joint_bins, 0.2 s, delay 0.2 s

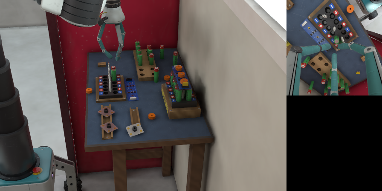R joints 75 27 -97 116 71 -84 -20, 462 4 129, 1 0 -100, -36 93 0, 21, tips 0 -17 199, 15 8 199, -14 9 199. Torso joints 455. Camera 410 -1320 804, 10 83 -55, 99 -12 -1

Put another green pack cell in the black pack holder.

130 119 134 97 133 127 127 31 128 128 128 128 128 128 128 128 128 128
